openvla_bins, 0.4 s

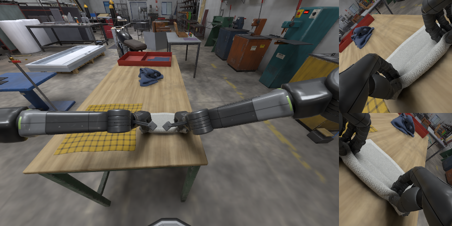R 44 76 567, -7 65 76, -23 -75 62, 4, tips 16 40 124, 21 59 126, 4 59 126, -13 53 122, -28 53 109. L -109 75 568, 6 64 76, -22 75 -62, 2, tips 15 -40 124, 21 -57 126, 3 -57 126, -13 -50 122, -28 -52 109. Base. Camera 1268, 0 -74 -67

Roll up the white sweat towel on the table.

129 118 124 80 128 126 0 128 128 128 128 128 128 128 127 129 128 128 128 128 128 128 129 119 124 80 129 127 0 128 128 128 128 129 128 128 128 128 128 128 128 128 129 128 128 128 128
